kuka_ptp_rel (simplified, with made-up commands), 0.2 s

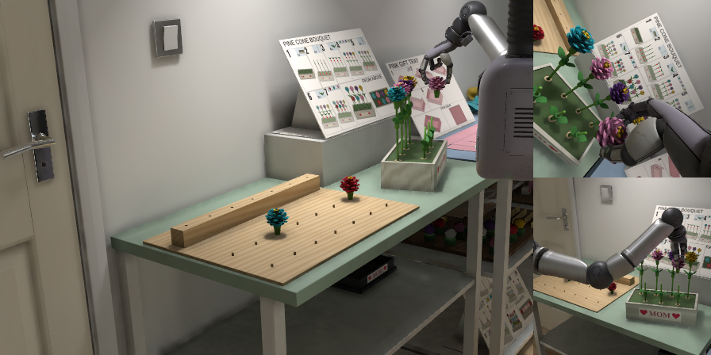R joints 139 108 91 67 -106 -95 -41, 252 -667 1025, -3 -11 -99, 99 -12 -1, 43, tips 13 9 104, 20 65 105, 5 64 106, -8 36 47. Torso joints 720. Base. Camera 102 1307 1311, 31 -91 -27, -95 -31 -5

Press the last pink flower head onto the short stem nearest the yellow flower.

PTP_REL {A1 -0.38, A2 1.35, A3 -2.86, A4 0.65, A5 1.26, A6 3.04, A7 0.07}
GRIP(27.7)
